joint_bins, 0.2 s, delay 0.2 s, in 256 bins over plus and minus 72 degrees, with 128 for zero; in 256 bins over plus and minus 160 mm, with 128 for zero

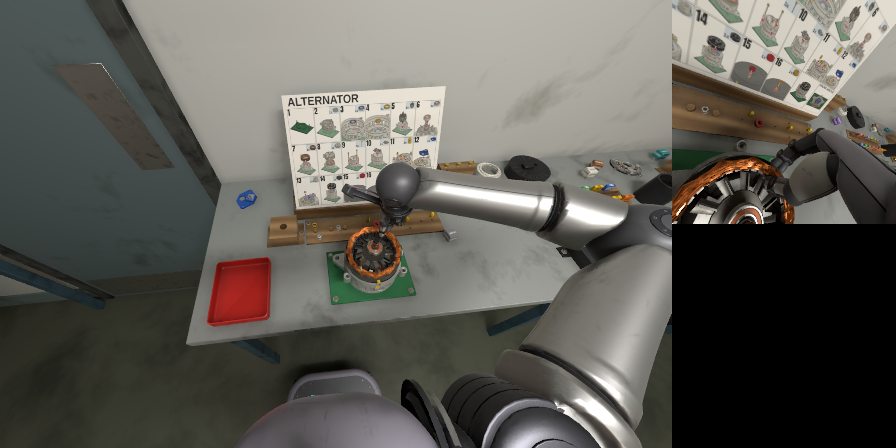R joints 107 58 72 123 -105 -89 105, 436 -156 140, -21 16 -96, 74 -62 -27, 11, tips 13 25 105, 19 47 105, 7 50 105, -8 36 47. Torso joints 815. Base. Head -6 54. Camera 125 -9 618, 58 -6 -81, -10 -100 0

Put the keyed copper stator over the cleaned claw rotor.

128 128 128 128 128 128 128 0 128 128 128 128 128 128 128 128 128 128 128 128 128 128 128 128 128 128
